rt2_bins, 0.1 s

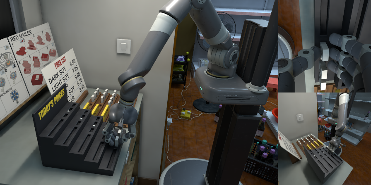R 550 308 914, 19 -3 -98, 97 -13 20, 13, tips 0 -19 176, 30 17 177, 0 17 178, -30 18 178. Base. Camera 478 1088 1541, -1 -89 -46, -100 -1 4

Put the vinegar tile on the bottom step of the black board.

0 128 128 131 128 128 128 229 128 128 128 128 128 128 128 128 128 128 128 128 128 128 128
